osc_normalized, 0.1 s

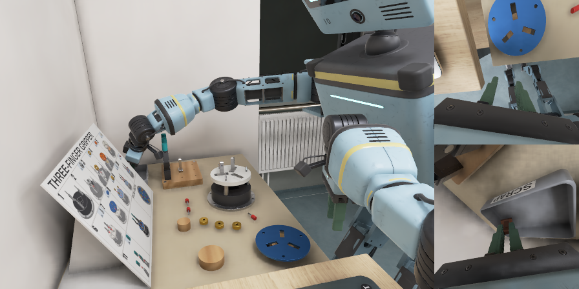R 696 -490 51, 24 -52 -82, 40 82 -41, 11. L 261 104 92, -1 0 -100, -42 -91 1, 36. Base. Camera 663 553 473, -26 -91 -33, -96 29 -4

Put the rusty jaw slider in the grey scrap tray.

[0.001, -0.001, -0.009, 0.000, 0.000, 0.000, 0.99, 0.000, 0.000, 0.000, 0.000, 0.000, 0.000, 0.34, 0.000, 0.000, 0.000]
